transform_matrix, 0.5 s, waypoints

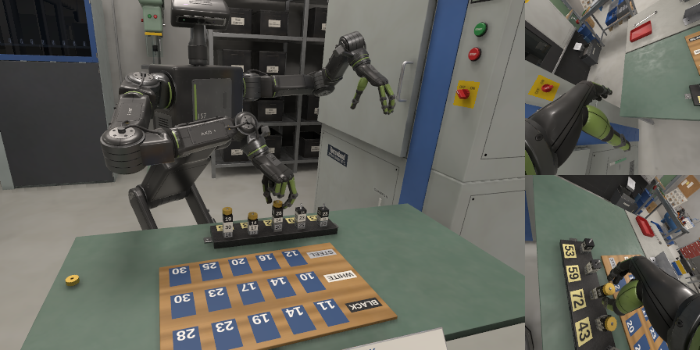R 467 -62 111, 0 -1 -100, 95 31 0, 34, tips 15 22 124, 24 71 125, 7 71 125, -10 40 60, -22 40 54. L 501 329 336, 0 0 -100, -100 0 0, 96, tips 15 12 123, 21 -106 124, 4 -106 125, -13 -107 122, -28 -104 102. Base. Camera 994 -674 480, -65 68 -34, 71 70 3
right matrix: -0.310 0.951 0.002 0.467 0.951 0.310 -0.010 -0.062 -0.010 -0.001 -1.000 0.111; gripper: 0.034; thumb: 0.015 0.022 0.124; index: 0.024 0.071 0.125; middle: 0.007 0.071 0.125; ring: -0.010 0.040 0.060; little: -0.022 0.040 0.054
left matrix: -0.004 -1.000 0.001 0.501 -1.000 0.004 -0.004 0.329 0.004 -0.001 -1.000 0.336; gripper: 0.096; thumb: 0.015 0.012 0.123; index: 0.021 -0.106 0.124; middle: 0.004 -0.106 0.125; ring: -0.013 -0.107 0.122; little: -0.028 -0.104 0.102
base: 0.000 0.000 0.000

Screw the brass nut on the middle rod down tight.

right matrix: -0.939 0.344 0.005 0.466 0.344 0.939 0.000 -0.063 -0.005 0.002 -1.000 0.111; gripper: 0.035; thumb: 0.015 0.021 0.124; index: 0.024 0.072 0.125; middle: 0.007 0.072 0.125; ring: -0.010 0.040 0.066; little: -0.021 0.038 0.058
left matrix: -0.003 -1.000 0.000 0.501 -1.000 0.003 -0.003 0.329 0.003 0.000 -1.000 0.336
